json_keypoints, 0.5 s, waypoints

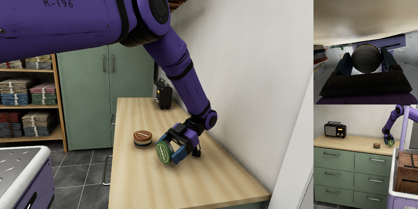R 666 331 51, -81 -35 -47, 41 -91 -1, 73. Camera 521 -122 360, 21 93 -30, 98 -20 5
{"arm": {"points": [762.5, 373.3, 108.2, 646.9, 373.4, 51.7, 684.8, 288.2, 50.9]}}

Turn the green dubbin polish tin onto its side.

{"arm": {"points": [756.8, 370.9, 75.4, 637.3, 365.2, 32.6, 670.4, 288.5, 32.1]}}
